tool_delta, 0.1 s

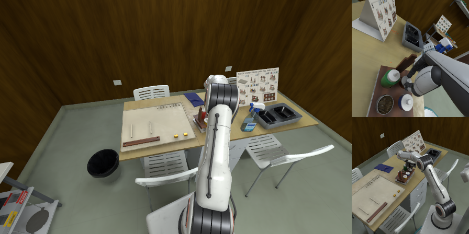R 352 687 756, -1 100 0, 100 1 -5, 9, tips 21 45 177, 23 85 178, 9 64 89, -15 60 80, -31 60 72. Base. Head -24 43. Camera 794, 0 69 72, 100 0 0

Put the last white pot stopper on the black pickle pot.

R500500488500500500491t502515496i501486496m500500500r500500500l501500500 B500500500 E500500
